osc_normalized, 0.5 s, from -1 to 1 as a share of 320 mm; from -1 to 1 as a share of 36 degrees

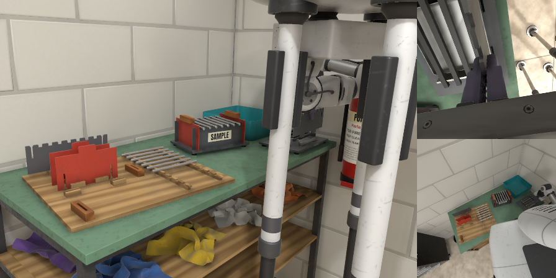R 549 -356 131, 0 0 -100, -94 -35 0, 4. Base. Camera -523 687 413, 85 -46 -26, -47 -88 2

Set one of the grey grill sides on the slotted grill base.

[-0.001, -0.024, -0.071, 0.000, 0.000, 0.000, 0.99, 0.000, 0.000, 0.000]
